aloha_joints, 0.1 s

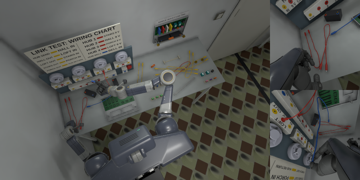R joints 28 105 -99 102 49 -35 -96, 585 38 383, 88 47 10, -4 28 -96, 0, tips 15 37 124, 16 54 126, 7 45 63, -10 42 57, -22 41 52. L joints 66 24 -46 108 24 -97 -6, 425 341 139, -18 -2 -98, -98 -5 18, 14, tips 17 -26 107, 17 -67 108, 6 -43 74, -10 -40 66, -21 -39 59. Torso joints 692. Base. Camera 25 -14 1474, 33 -14 -93, -46 -89 -3
[1.151, 0.412, -0.802, 1.893, 0.419, -1.696, -0.111, 0.14, 0.017, -0.026, 0.107, 0.017, -0.067, 0.108, 0.006, -0.043, 0.074, -0.010, -0.040, 0.066, -0.021, -0.039, 0.059, 0.491, 1.832, -1.730, 1.788, 0.850, -0.617, -1.673, 0.00, 0.015, 0.037, 0.124, 0.016, 0.054, 0.126, 0.007, 0.045, 0.063, -0.010, 0.042, 0.057, -0.022, 0.041, 0.052, 0.692, 0.000, 0.000, 0.000]

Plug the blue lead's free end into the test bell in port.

[1.151, 0.411, -0.802, 1.894, 0.418, -1.696, -0.111, 0.15, 0.017, -0.026, 0.107, 0.018, -0.068, 0.108, 0.006, -0.043, 0.074, -0.010, -0.040, 0.066, -0.021, -0.039, 0.059, 0.536, 1.777, -1.770, 1.818, 0.800, -0.618, -1.662, 0.00, 0.016, 0.046, 0.121, 0.018, 0.045, 0.123, 0.007, 0.045, 0.063, -0.010, 0.042, 0.056, -0.021, 0.040, 0.052, 0.692, 0.000, 0.000, 0.000]
